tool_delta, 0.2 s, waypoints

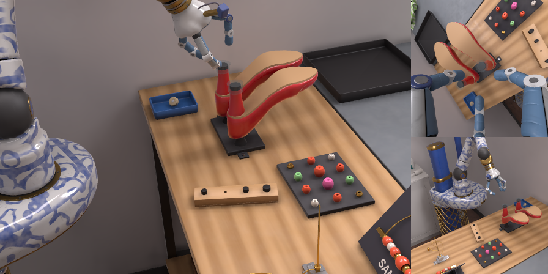R -18 597 1272, 45 87 18, -75 48 -45, 60, tips 0 -38 139, 32 19 139, -33 19 139. Camera 857, -4 54 84, 100 7 0

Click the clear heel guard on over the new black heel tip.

R498508485509503500499t500500499i500500500m500500500
